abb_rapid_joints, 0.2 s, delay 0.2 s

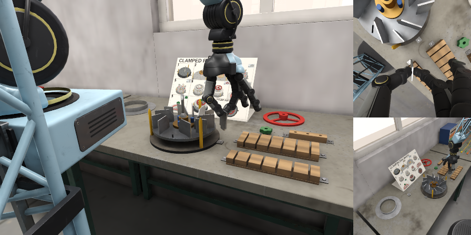R joints 29 25 -8 129 7 25 13, 462 -290 160, 1 -1 -100, 57 -82 2, 0, tips 0 -11 175, 30 98 175, 0 10 177, -30 104 172. Torso joints 609. Base. Camera -235 -378 400, 88 31 -35, 31 -95 -6
MoveAbsJ [28.7,25.3,-8.0,129.1,7.3,25.1,13.0], vmax, fine, tool0;
g_MoveTo 0.0;
Set_thumb [0.0,-11.1,175.0];
Set_index [30.3,97.8,175.3];
Set_middle [0.0,9.5,177.4];
Set_ring [-30.3,104.3,172.2];
Set_torso [609.4];
Set_base [0.0,0.0,0.0];

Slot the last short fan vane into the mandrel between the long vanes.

MoveAbsJ [32.2,20.5,3.4,128.8,-2.1,29.6,-15.4], vmax, fine, tool0;
Set_thumb [0.0,7.3,165.5];
Set_index [30.3,94.4,176.3];
Set_middle [0.0,-20.0,160.7];
Set_ring [-30.3,99.7,174.1];
